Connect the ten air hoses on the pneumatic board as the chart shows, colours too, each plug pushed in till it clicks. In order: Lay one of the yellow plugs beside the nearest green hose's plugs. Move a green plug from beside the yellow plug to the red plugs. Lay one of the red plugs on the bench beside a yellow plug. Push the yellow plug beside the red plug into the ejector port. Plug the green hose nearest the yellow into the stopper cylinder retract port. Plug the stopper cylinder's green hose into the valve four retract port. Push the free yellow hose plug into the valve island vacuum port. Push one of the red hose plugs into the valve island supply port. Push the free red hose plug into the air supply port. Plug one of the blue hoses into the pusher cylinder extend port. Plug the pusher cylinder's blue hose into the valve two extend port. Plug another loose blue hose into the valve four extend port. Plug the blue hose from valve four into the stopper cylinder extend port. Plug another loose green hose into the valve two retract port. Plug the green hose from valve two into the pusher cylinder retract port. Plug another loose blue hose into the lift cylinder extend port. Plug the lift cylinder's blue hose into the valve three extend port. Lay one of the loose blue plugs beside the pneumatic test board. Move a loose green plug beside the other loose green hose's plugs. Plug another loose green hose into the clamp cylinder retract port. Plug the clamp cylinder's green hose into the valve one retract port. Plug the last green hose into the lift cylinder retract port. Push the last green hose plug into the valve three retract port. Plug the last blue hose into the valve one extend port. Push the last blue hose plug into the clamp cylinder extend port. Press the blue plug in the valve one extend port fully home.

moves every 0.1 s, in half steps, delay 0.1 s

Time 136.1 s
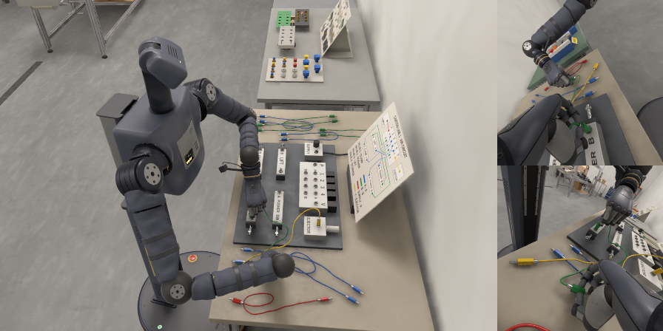C541 R495806461483599498491500600001t518535605i519557608m506544566r490540558l479540552e434758419 L485792518500600499485501599000t517463604i519445605m507455563r490457556l478458551e480755622

R500466500 L498498501
R500476500m500501498r499501499l500501499 L498498501
R500490500
R500498500 Li501507496
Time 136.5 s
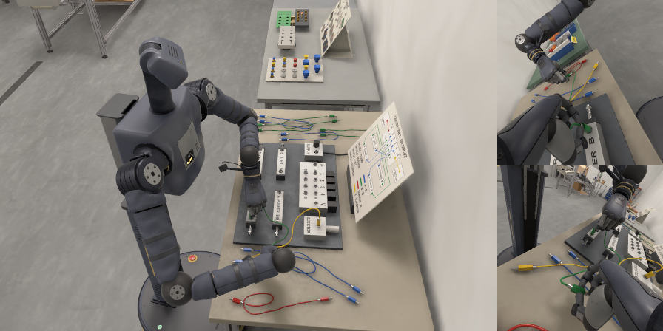C541 R495800461483599498491500600001t518535605i519557608m506544563r490542557l479541551e434757417 L485792518500600500485500599000t517463606i519445607m507455563r490457556l478458551e481755621

Rt500506498r500501499 Lt502491496i502508496
Lt501493497i501507497
Lt501496498i501504498m500500499
R501498502 Lt501495498i500505498
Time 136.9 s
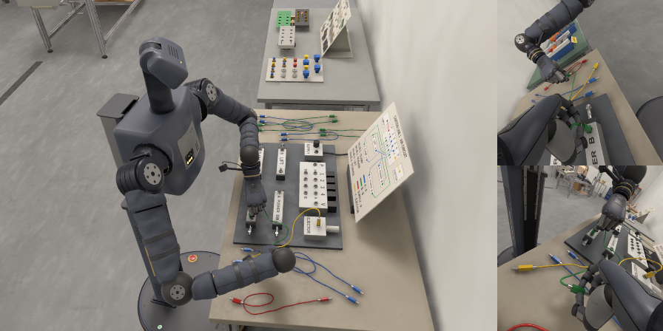C541 R495800461483599499491500600001t517535605i519557608m506545563r490542556l478542551e434756417 L485792518500600500485500599000t517463606i519445608m507455563r490457556l478458551e480755621

R516488501 Lt501499499i500500498m500500502r500501502l500501501
R525474503501500502500 Lt501501499i500498499m500501506r500501503l501502505
R495458516502504503500 L500496500t500511500i498487500m500501510r500502508l500501506
R457448530503512508500 L500492500t500509501i499495501m500501509r500501505l501502507
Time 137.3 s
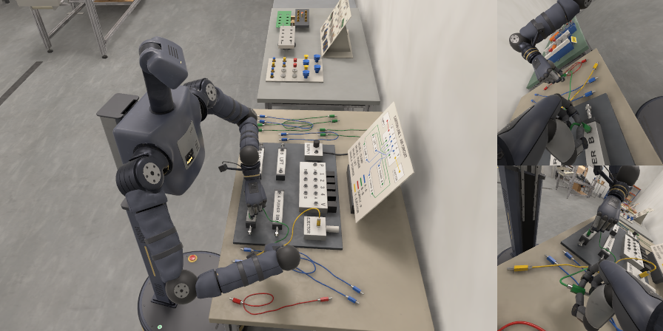C541 R498796462482598499492499600001t517535605i519557608m506545563r490543556l478542551e438756418 L485792518499600501485499599000t517464606i519442607m507456567r490458558l478460554e480755621

R459452526508528517500 L497486500t500510502i499490501
R485462517515540523500 L497482500t499513502i498486500r500500502
R507472510521546527500 L502478499t497516508i497478512l500500501
R518478507522548526500 L504474499t498517514i498483516r500500502
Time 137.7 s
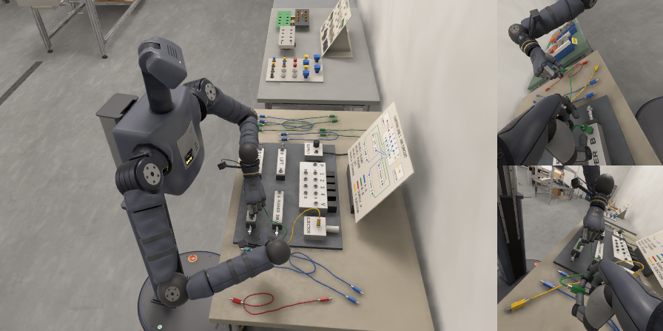C541 R492786468471595512515492599001t517535605i519557608m506545563r490543556l478542551e432756416 L484788518500600500485500599023t517480608i516426609m507457574r490459564l479461559e481755621

R522478503524548525500 L502468499t499513513i500491511r500500502
R521478501526546521500 L498464501i501497504
R520478500525546519500 L498460501i500498501
R520480500525548519500 L500456500
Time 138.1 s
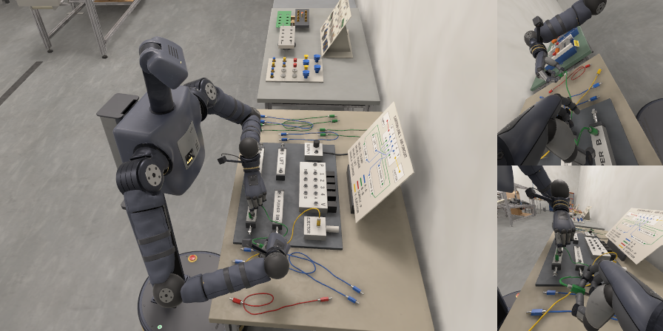C541 R496781469464586537546482587001t517535605i519557608m506545563r490543556l478542551e428759417 L485782518500600500485500599046t515495622i515412623m507457574r490459566l478461560e484754620

R522480499526550518500 L500454500
R522478499525550516500 L515450483495496504500
R520476500522548516500 L590442404473470521500
R519476498522548519500 L659436329449444536500
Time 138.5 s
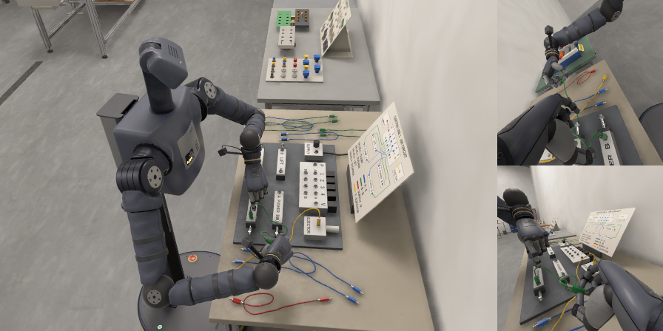C541 R501775470474570567580476556001t517535605i519557608m506545563r490543556l478542551e420762418 L488770515497600496481503598047t515496623i515410624m507457574r490459566l479461560e489752616

R522478496522550519500 L645432340453446534500
R524476495523550517500 L590436391467460520500t500499498i500504495
R520472497523550517500e460514520 L553442427476468511500t500493492i501512483
R520472500523548517500 L536448442479474509500t500488484i501511484
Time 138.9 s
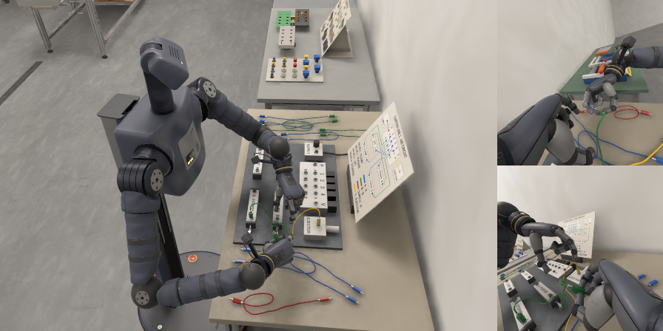C541 R507769470494554584597483519001t517535605i519557608m506545563r490543556l478542551e410764420 L514756483483592464446522581044t515494622i515414621m507457574r490459566l479461560e496757592

R523474500525548516500 L526462452485482507500t501488486i502509490
R526476498525548516500 L521476464491486504500t501490491i501510498
R524478495524542515500 L513490480t501492497i501510500
R519480498521536511500 L504498495498498501500t501491499i500505500
